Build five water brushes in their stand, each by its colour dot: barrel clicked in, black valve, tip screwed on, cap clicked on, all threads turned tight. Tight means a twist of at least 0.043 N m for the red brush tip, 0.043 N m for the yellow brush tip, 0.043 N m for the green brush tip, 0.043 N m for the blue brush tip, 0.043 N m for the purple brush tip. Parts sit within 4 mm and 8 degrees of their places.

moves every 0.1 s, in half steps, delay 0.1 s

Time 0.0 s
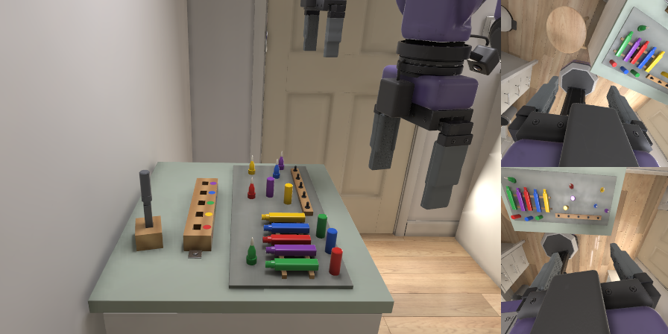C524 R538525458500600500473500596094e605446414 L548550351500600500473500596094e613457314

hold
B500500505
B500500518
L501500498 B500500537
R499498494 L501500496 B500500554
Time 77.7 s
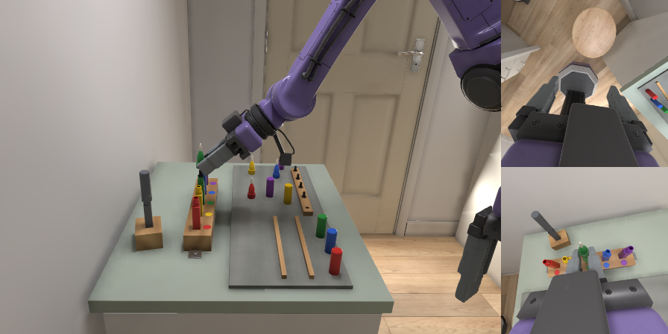C524 R479577422424565498497500600017e567472425 L565567314500600500442500582094e639475301

R500508500
R497516500
R498522499
R498522499
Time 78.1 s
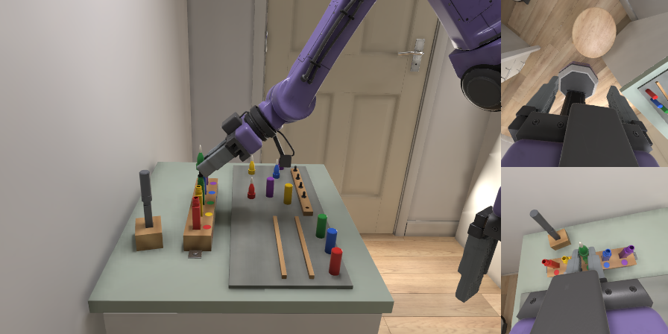C524 R479579422424565498497500600017e567472425 L565567314500600500442500582094e639475301

R500518500
R502514501
R502510501
hold
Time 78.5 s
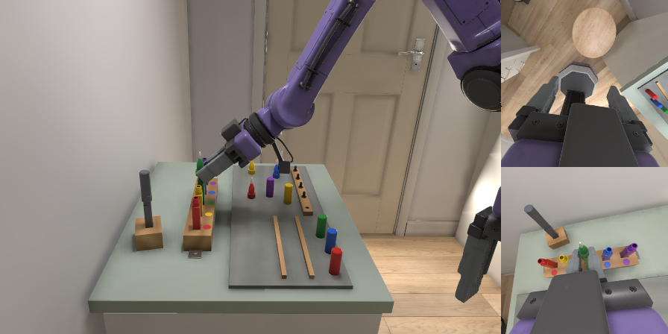C524 R478582422424565498497500600017e564474425 L565567314500600500442500582094e639475301

hold
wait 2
R500502500
R500504500
R500506500
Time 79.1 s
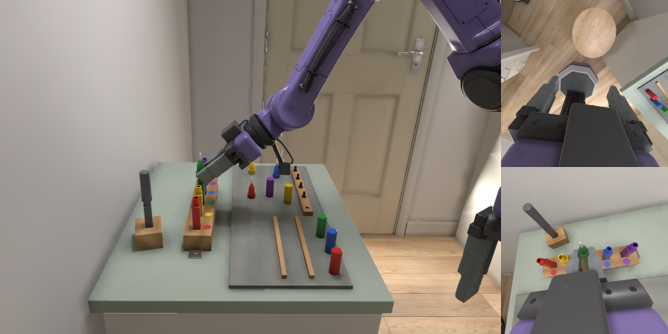C524 R478582422424565498497500600017e564475425 L565567314500600500442500582094e639475301

hold
hold
hold
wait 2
R500502500
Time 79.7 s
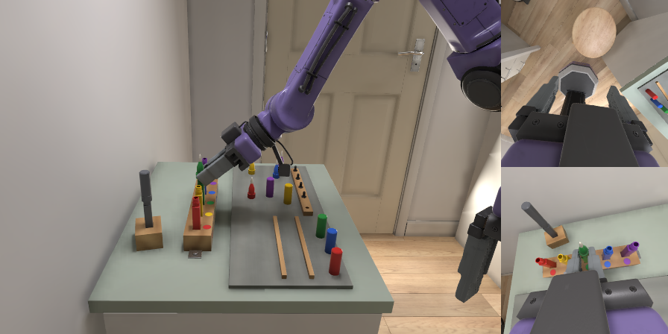C524 R478583422424565498497500600017e563475425 L565567314500600500442500582094e639475301

hold
R498500499500500500500
hold
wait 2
R498500499500500500510
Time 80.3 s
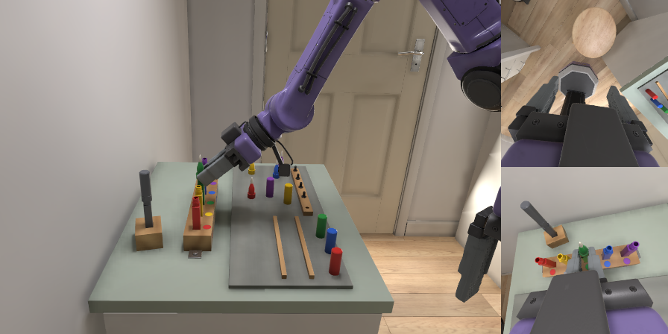C524 R478583423424565498497500600017e563475425 L565567314500600500442500582094e639475301

R498500499500500500509
hold
hold
R512490501
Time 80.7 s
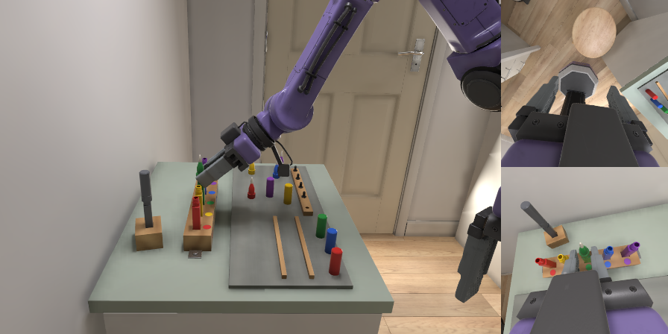C524 R478583422424565498497500600026e563476425 L565567314500600500442500582094e639475301

R532474501498500499500
R539462501500500490500
R532460501500500476500
R514464501501500461500
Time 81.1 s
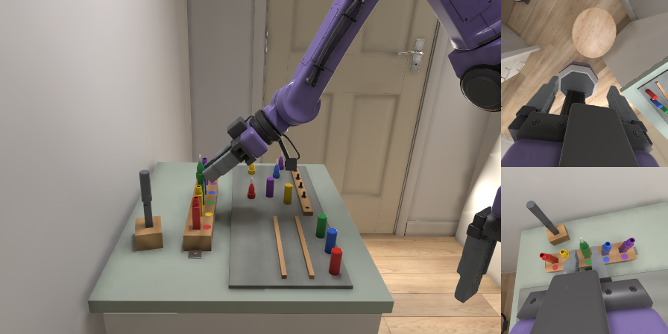C524 R482580422426567498497500600026e567472425 L565567314500600500442500582094e639475301

R497468500502500452500
R487472501502500450500
R482478502502500450500
R481486499502500450500
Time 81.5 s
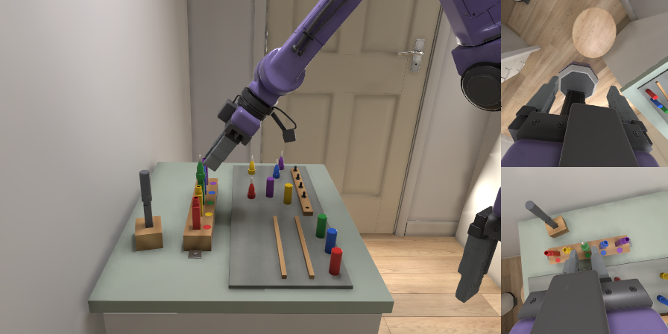C524 R483575423442581498497500600026e572469425 L565567314500600500442500582094e639475301

R480494498502500450500
R481502499503500448500
R484510501503500448500
R490514500502500450500
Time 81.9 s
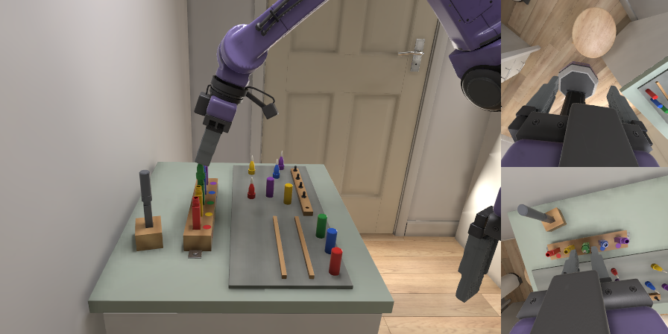C524 R479573422470595499498500600026e566473424 L565567314500600500442500582094e639475301

R494516501502500450500
R500512500500500458500
R502508501500500473500
hold
